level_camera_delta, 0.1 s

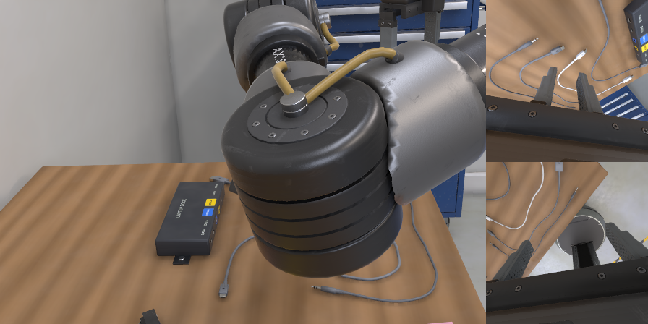R 249 249 955, 0 100 0, 71 0 70, 110. L 51 377 704, 4 90 42, -50 -35 79, 31. Camera 479, -2 39 92, 100 6 0

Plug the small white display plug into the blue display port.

R501500501500500500500 L498526527483522510500
